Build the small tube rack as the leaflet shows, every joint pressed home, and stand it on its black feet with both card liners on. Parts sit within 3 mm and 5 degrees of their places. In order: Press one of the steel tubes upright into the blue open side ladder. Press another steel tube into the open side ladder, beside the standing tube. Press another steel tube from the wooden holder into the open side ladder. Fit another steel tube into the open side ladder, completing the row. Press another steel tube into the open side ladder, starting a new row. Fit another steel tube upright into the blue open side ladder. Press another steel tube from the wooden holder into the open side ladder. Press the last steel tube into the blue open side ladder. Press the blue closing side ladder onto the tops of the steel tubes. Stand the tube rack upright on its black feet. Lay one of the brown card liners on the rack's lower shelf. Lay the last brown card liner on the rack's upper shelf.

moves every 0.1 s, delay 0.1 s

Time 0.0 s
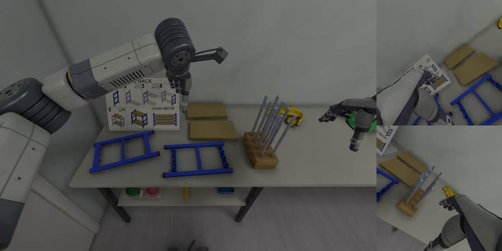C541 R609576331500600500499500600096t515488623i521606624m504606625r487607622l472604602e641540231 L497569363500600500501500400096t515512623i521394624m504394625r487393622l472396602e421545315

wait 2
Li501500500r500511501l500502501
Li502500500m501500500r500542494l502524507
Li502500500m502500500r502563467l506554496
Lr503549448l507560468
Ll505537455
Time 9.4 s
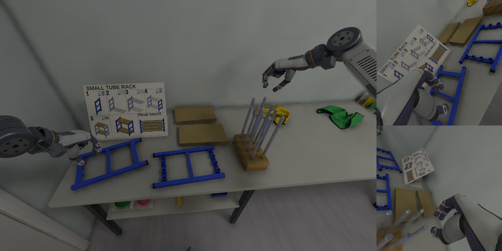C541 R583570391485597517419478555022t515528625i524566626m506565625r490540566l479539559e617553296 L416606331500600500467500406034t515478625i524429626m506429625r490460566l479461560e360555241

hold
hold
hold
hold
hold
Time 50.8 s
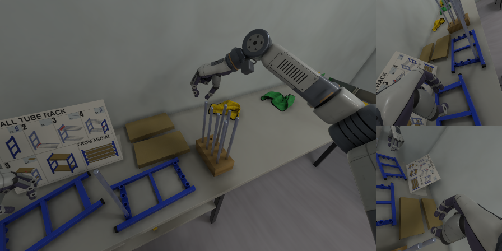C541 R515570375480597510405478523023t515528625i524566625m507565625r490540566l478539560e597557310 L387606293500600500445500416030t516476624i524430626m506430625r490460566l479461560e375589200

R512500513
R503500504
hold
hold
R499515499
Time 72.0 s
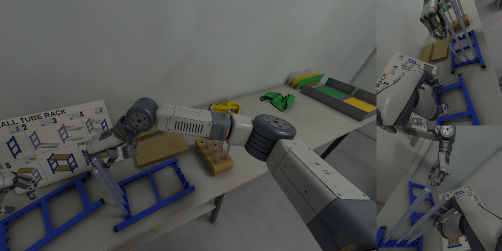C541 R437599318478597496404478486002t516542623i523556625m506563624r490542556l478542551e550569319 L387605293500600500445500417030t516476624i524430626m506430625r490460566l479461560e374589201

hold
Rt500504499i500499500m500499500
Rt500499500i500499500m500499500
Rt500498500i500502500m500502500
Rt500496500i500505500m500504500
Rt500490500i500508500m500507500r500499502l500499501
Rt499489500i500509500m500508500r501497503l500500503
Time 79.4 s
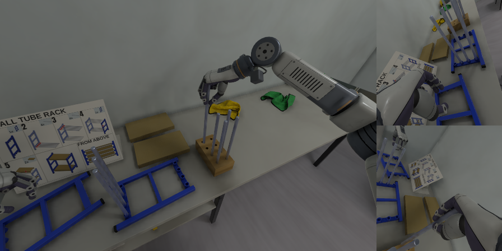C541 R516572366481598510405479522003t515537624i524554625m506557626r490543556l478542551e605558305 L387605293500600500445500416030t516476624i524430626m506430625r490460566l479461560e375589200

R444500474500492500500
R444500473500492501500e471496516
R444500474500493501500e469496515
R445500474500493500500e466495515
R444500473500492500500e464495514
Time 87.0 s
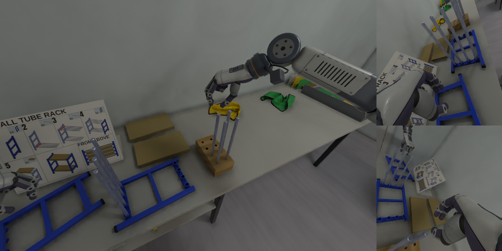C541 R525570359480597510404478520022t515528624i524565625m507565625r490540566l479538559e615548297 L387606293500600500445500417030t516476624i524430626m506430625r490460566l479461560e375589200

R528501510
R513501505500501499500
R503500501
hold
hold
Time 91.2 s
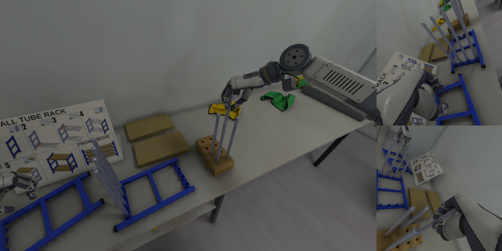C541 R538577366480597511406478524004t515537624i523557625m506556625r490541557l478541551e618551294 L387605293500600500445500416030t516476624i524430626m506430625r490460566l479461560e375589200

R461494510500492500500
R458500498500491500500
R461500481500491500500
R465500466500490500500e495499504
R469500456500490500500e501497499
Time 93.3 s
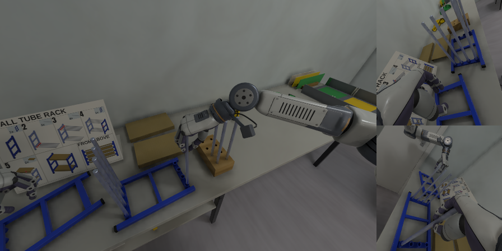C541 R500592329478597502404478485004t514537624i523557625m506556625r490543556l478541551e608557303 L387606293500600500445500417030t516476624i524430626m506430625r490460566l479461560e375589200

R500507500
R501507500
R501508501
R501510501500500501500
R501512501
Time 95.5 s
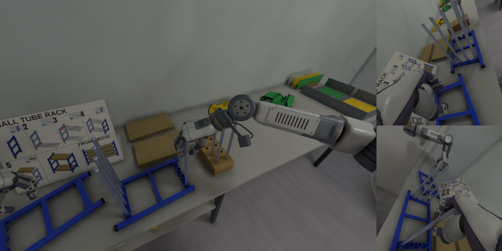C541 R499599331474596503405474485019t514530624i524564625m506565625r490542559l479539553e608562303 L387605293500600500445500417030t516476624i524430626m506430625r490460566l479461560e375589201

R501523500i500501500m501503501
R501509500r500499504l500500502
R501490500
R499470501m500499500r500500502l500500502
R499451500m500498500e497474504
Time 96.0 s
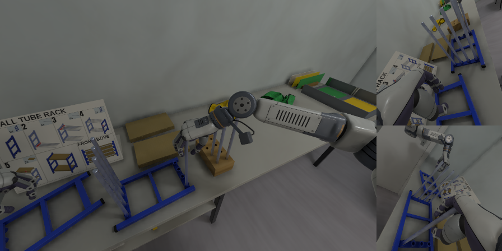C541 R500596329476597501404477485023t514528624i524565625m507569625r490540565l479539557e608561302 L387605292500600500445500416030t516476624i524430626m506430625r490460566l479461560e375589199

R500443498m500497500l500500502e497470503
R502444501e497471502
R505448506500502500500
R514461516500506500500
R526479527500511500500
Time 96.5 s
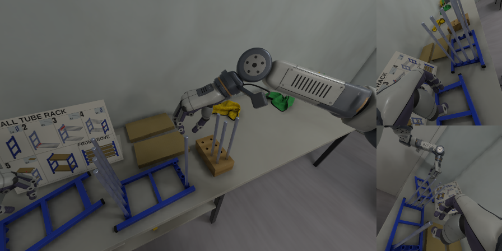C541 R501570331477597502404477486022t514528624i524565625m507566625r490541566l478539559e607549303 L387606293500600500445500417030t516476624i524430626m506430625r490460566l479461560e375589200

R536497536500515499500
R539504540500517499500
R539506540500516500500e515501487
R538506540500516500500e513499488
R534506536501515499500
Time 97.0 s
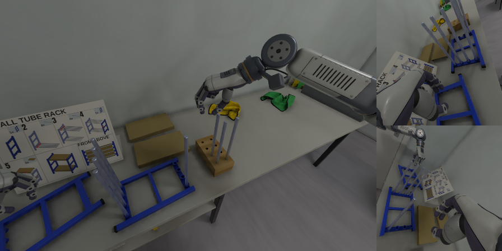C541 R516568347478597507403478508022t514528624i524565625m507566625r490541566l478539559e613548298 L387606293500600500445500417030t516476624i524430626m506430625r490460566l479461560e375589200

R528504530501513499500
R519503520501508499500
R509502509500504500500
R502501502
hold
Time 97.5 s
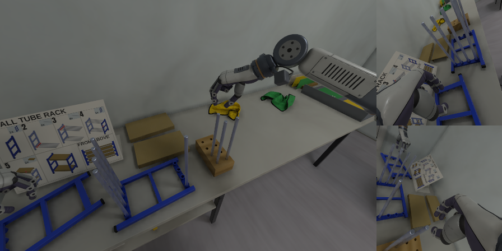C541 R528570360480597511406478526022t514528624i524565625m507566625r490541566l478539559e617548295 L387606293500600500445500416030t516476624i524430626m506430625r490460566l479461560e375589200

hold
hold
R500515500
R500531500
R500545500
R500548501e504517497
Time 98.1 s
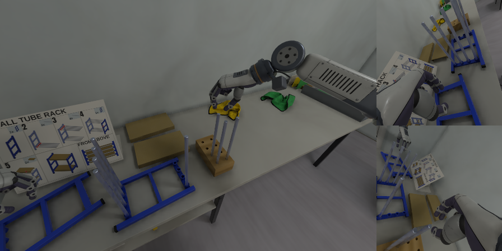C541 R528575360480597511406478526022t514528624i524565625m507566625r490541566l478539559e618550295 L387606293500600500445500417030t516476624i524430626m506430625r490460566l479461560e375589200

R500549500
R500547500
R500538499
R500528500
R500515500
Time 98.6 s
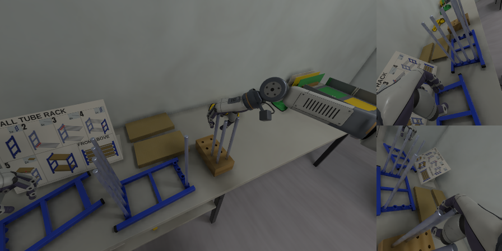C541 R528597360480597511406478526022t514528624i524565625m507566625r490541566l478539559e619559293 L387605293500600500445500416030t516476624i524430626m506430625r490460566l479461560e375589200

hold
hold
hold
hold
Rt501505500i500495500m500495500
hold
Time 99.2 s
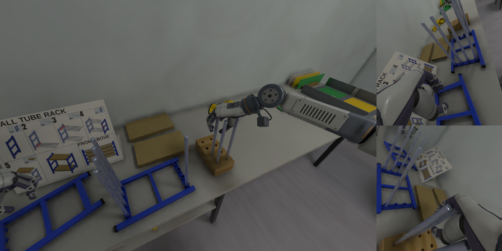C541 R528600360480597511406478525022t514528624i524565625m507566625r490541566l478539559e619561293 L387606293500600500445500417030t516476624i524430626m506430625r490460566l479461560e375589200

Ri500495500m500494500
Rt500504500i500495500m500494500
Rt500504500i500495500m500494500
Rt500504500i500495500m500499499
Rt500504500i500495500
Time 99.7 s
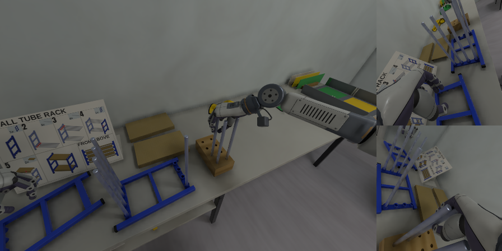C541 R528600360480597511406478525007t515535624i524557625m507558626r490541566l478539559e619561293 L387606293500600500445500417030t516476624i524430626m506430625r490460566l479461560e375589200

R501503500t500499500i500494500
Rt500503499i499499499m499495499
Rt501508497i499498498m499493498r500500498l501501498
Rt501512496i499497498m499492497r500500497
Ri499496498l501501497
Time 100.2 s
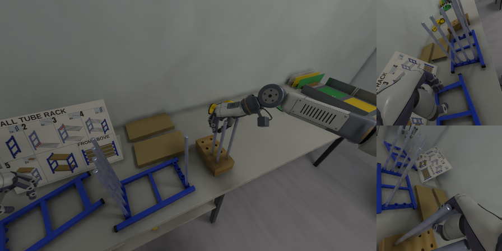C541 R528600360480597511406478525004t515537624i524554625m506558626r490541565l479539558e619561293 L387606293500600500445500417030t516476624i524430626m506430625r490460566l479461560e375589200

Rr500500497
Rr499500497l500500498
Rl500500498
Rr500500497l500500498
R500494501
R500477501r500501497l500501498e500488501
R500457501e499478503
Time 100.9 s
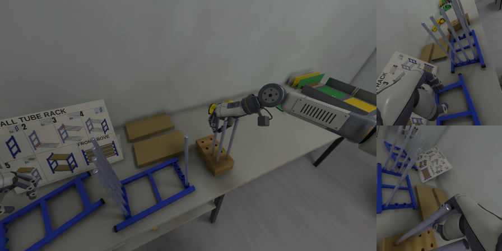C541 R528600360480597511406478526003t515538624i524553625m506557626r490540560l479540554e619560293 L387606293500600500445500417030t516476624i524430626m506430625r490460566l479461560e375589200

R500444499
R494443496500498500500t500510497r500501498l500501498
R485448491500495500500
R472464483500490500500
R459482475500485500500e481491517
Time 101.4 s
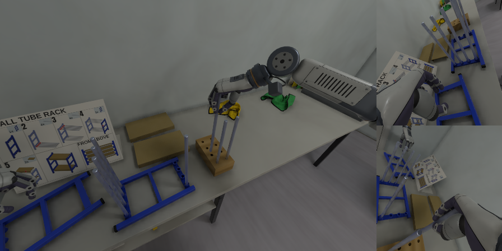C541 R525574357480597510405478522003t515538624i524553625m506557626r490542556l478542551e617550295 L387605293500600500445500416030t516476624i524430626m506430625r490460566l479461560e375589200

R451495469500482500500e478495519
R448500467500481500500
R450506468500482500500
R454514470500483500500
R467525479500488500500
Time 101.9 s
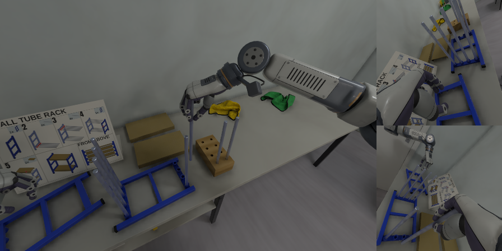C541 R501573342478597504403478493003t515538624i524553625m506557626r490542556l478542551e606549304 L387606293500600500445500417030t516476624i524430626m506430625r490460566l479461560e375589200

R482536489e492517506
R495542496499498500500e500518500
R500538499e503517498
R501526500e501512499
R500514500
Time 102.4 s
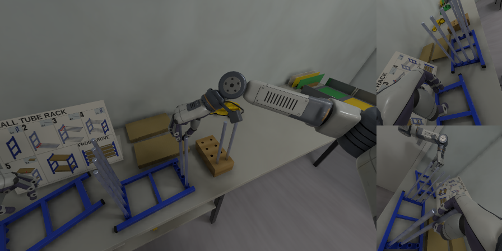C541 R495590338478598501404478485003t515538624i524553625m506557626r490542556l478542551e600557308 L387606293500600500445500417030t516476624i524430626m506430625r490460566l479461560e375589200

hold
hold
hold
R501501501t499510496r499501500
R501504502
R501506501
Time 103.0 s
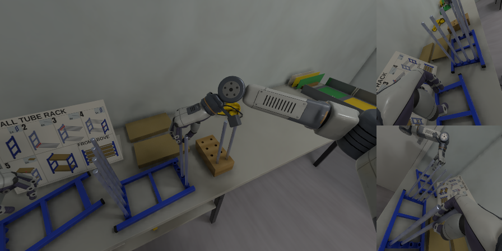C541 R495592338478598502404478485002t515538624i524553625m506557626r490542556l478542551e601558307 L387606293500600500445500417030t516476624i524430626m506430625r490460566l479461560e375589200

R500507500
R500507500
R500508500501500500500
R500510499
R500512499
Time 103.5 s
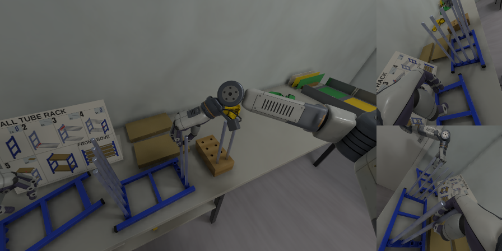C541 R495596338478598502404478485002t515538624i524553625m506557626r489543556l478542551e601560307 L387606293500600500445500417030t516476624i524430626m506430625r490460566l479461560e375589200

R500517500
R500521500
R501526500
R501531500t501510497i499496499
R501531501e500509499
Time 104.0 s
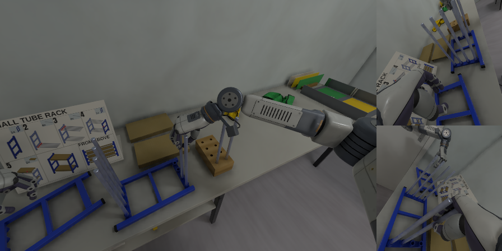C541 R494599339476597504404477485002t515538623i523553625m506557625r489543556l478542551e601563308 L387606293500600500445500417030t516476624i524430626m506430625r490460566l479461560e375589201

hold
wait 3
Rt500505499i499498499m500497499
Rt500499500i500499500m500499500
Rt500498500i500502500m500502500
Rt500496500i500504500m500504500
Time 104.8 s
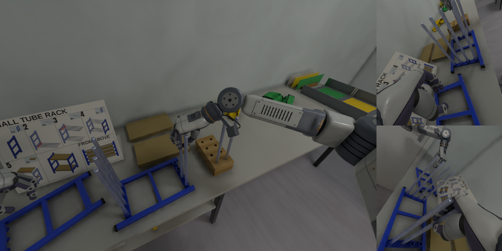C541 R494599339475597504404476485004t515537624i524554625m506558626r489543556l478542551e601562308 L387606293500600500445500417030t516476624i524430626m506430625r490460566l479461560e375589201

Rt500492500i500511500m500508500r500499502l500499501
Rt500492500i500512500m500507499r500499504l501497503
Rt500495500m501506499l500499504
Ri500502500r500499506l500499503
R500521500l500501504
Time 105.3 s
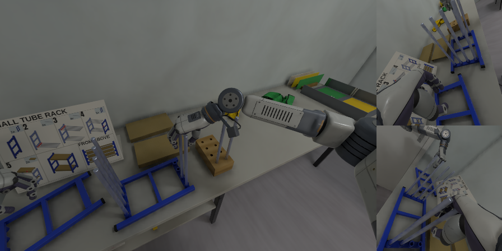C541 R494599339474597505404475485024t515528624i524567625m506568625r490542560l478540554e601563308 L387606293500600500445500417030t516476624i524430626m506430625r490460566l479461560e375589201

R500504500r500499505
R500484501m500499500r500500502l501500502
R499461501t500500501m500498501r500500502e498477503
R499441500m500498501l500500501e497469504
R500434498m500498500l500500501e497466502
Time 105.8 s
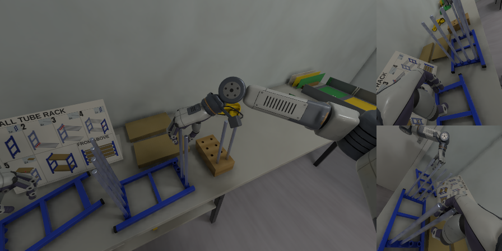C541 R495589338478597502404478485023t515528624i524565625m507567625r490540566l478540558e601559307 L387605292500600500445500416030t516476624i524430626m506430625r490460566l479461560e375589199

R508442502500502500500e502472498
R522457508500505500500l501499501e512478491
R539473514499509500500
R552490516499512500500
R559501518500514500500
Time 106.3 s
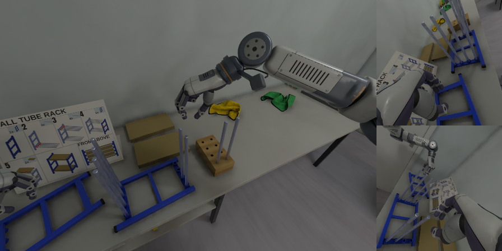C541 R505567341478597504403478493022t515528625i524565625m507566625r490540566l479539559e605546305 L387606293500600500445500417030t516476624i524430626m506430625r490460566l479461560e375589200

R560506519500515500500e535505470
R558505519500514500500e531502470
R558505520500514500500
R553505518500513500500
R547504515500512499500
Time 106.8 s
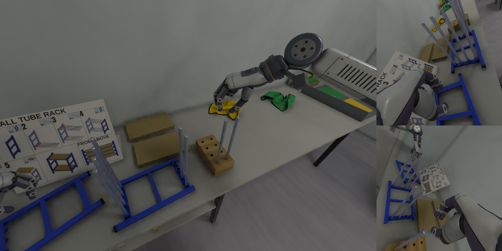C541 R533569351479597509404478516022t515528625i524565625m507566625r490540566l479539559e621548291 L387605293500600500445500416030t516476624i524430626m506430625r490460566l479461560e375589200

R532503510500508499500
R515502505
R503501502500501500500
hold
hold
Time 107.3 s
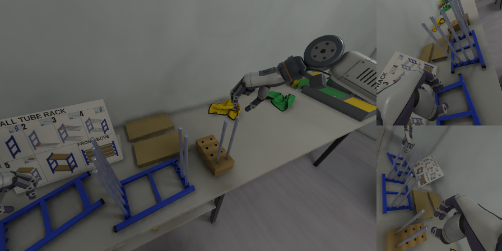C541 R544570355480597511406478525022t515528625i524565625m507566625r490540566l479539559e626550285 L387605293500600500445500416030t516476624i524430626m506430625r490460566l479461560e375589200

R500515500
R500531500e504508495
R500545500
R500548500
R500550500
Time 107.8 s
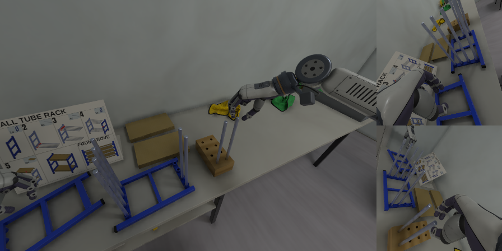C541 R544582355480597511406478525022t515528625i524565625m507566625r490540566l479539559e627553283 L387606293500600500445500417030t516476624i524430626m506430625r490460566l479461560e375589200

R500546500
R500537500
R500528500
R500515500
hold
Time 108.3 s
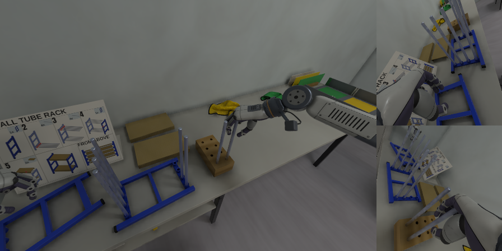C541 R544601355480597511406478525022t515528625i524565625m507566625r490540566l479539559e627561282 L387606293500600500445500417030t516476624i524430626m506430625r490460566l479461560e375589200

hold
hold
Rt500506499i500496500m500495500
hold
Rt500505500i500496500m500495500
Rt500503500i500496500m500495500
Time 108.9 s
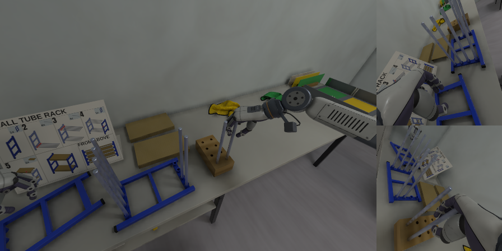C541 R544601355480597511406478525015t515532624i524562625m507562625r490540566l479539559e627562282 L387606293500600500445500417030t516476624i524430626m506430625r490460566l479461560e375589200

Rt500503500i500496500m500495500
Rt500504500i500496500m500495500
Rt500504500i500496500m499500500
Rt500499500i500496500m500501499
Rt500501500i500498500m500498499
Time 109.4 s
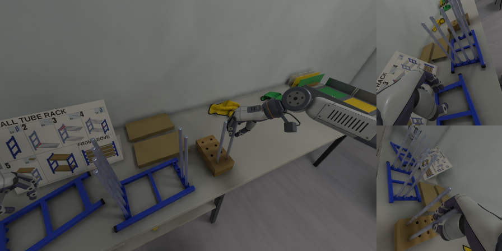C541 R544601355480597511406478525006t515536625i524557625m506558626r490540566l479539559e627562282 L387606293500600500445500417030t516476624i524430626m506430625r490460566l479461560e375589200

Rt500505498i499499499m500495498r500500499
Rt501510497i499498498m500493498r500500497l500500498
Rt501513496i499496498m499493497
Rt501511496r500500497l501500497
Ri499495499r500500497
R500503500r500500497l501501498
Rr500500497l500500498
R500500500e499496502
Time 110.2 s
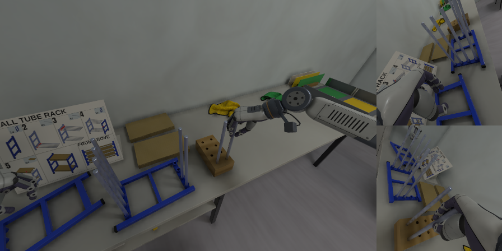C541 R544601355480597511406478525003t515538624i524556625m506556625r490540561l479540555e627562282 L387606293500600500445500417030t516476624i524430626m506430625r490460566l479461560e375589200

R500486500m500495498r500501497l500500498e501491500
R500469501e499486503
R500451500r500501497l500501498e499483503
R499444500e497481507
R493445504500498500500e492480511
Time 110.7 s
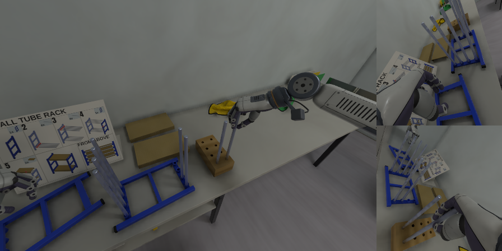C541 R544591355480597511406478525003t515538624i524556625m506556625r490541558l478540553e627557282 L387606293500600500445500417030t516476624i524430626m506430625r490460566l479461560e375589200

R485452509500496500500t500510497i499495498r500501499l500501499
R473471513499494500500
R461488513499491500500
R451499505500489500500
R446500494501488500500e471497527
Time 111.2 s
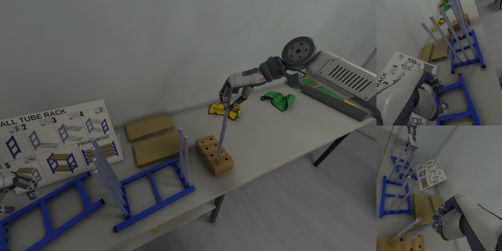C541 R532572359479597508404478516003t515538624i524555625m506556625r490542556l478541551e619550293 L387606293500600500445500417030t516476624i524430626m506430625r490460566l479461560e375589200

R443500485501488500500e472496524 Le500501500
R443499482500488500500e471497523
R442500481500487500500e467499524
R444503483500488500500e464499523
R448511485500489500500e466505520
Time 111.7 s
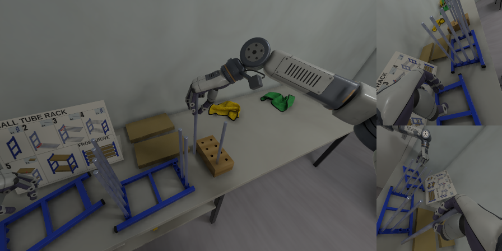C541 R505573352478598504402479495003t515538624i524556625m506556625r490542556l478541551e604549306 L387606293500600500445500417030t516476624i524430626m506430625r490460566l479461560e375589200

R456519487500491501500e471509516
R473532491500494501500e484517509
R490540496e496521502
R500540499e502520499
R501533500e502514499
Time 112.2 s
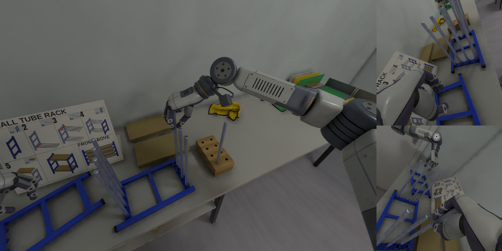C541 R490586347478597502404478485003t515538624i524556625m506556625r490542556l478541551e593555312 L387606293500600500445500417030t516476624i524430626m506430625r490460566l479461560e375589200

R500518500e501510499
Re500503500
R500500500
hold
hold
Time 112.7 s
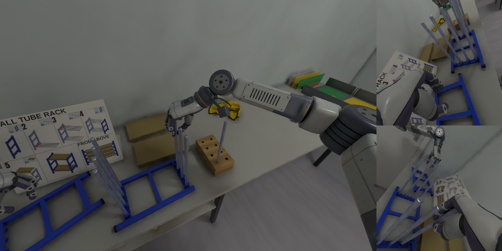C541 R490592347477597502404478485003t515538624i524556625m506556625r490542556l478541551e593558312 L387605293500600500445500416030t516476624i524430626m506430625r490460566l479461560e375589200

R501502501
R501504501
R501506500
R501507500
R500507500
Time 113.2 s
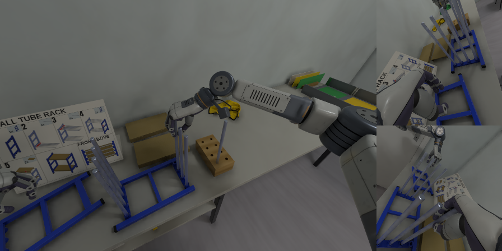C541 R490593347477597502404478485003t515538624i524556625m506556625r490542556l478541551e593559311 L387605293500600500445500417030t516476624i524430626m506430625r490460566l479461560e375589200

R500508500
R499509500
R499512500500500499500
R499517500
R500521500
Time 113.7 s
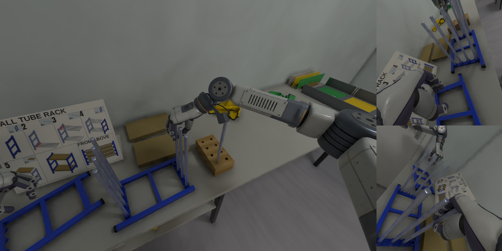C541 R490597347478597502404478485003t515538624i524556625m506556625r490542556l478541551e593561311 L387605293500600500445500417030t516476624i524430626m506430625r490460566l479461560e375589200

R501526500i498494498r500501499
R501531500t501510497i499496499
R501532500
hold
hold
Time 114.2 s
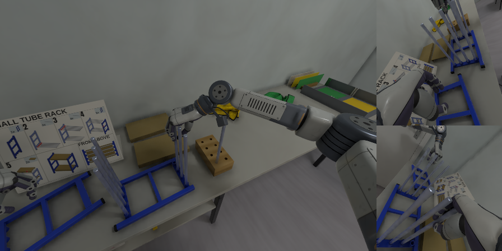C541 R489599348476597504404476485002t515539624i524556625m506556625r490543556l478541551e593563312 L387605293500600500445500417030t516476624i524430626m506430625r490460566l479461560e375589201

Rt501505499i499498499m500497499
Rt499500500i499500500m500499500
Rt500498500i500502500m500502500
Rt500496500i500504500m500504500
Rt500492500i500509500m500509500r500499502l500499501
Rt500491500i500509500m500509500r500498506l501497503
Rt500495500i500505500m501507499r500498506l501498505
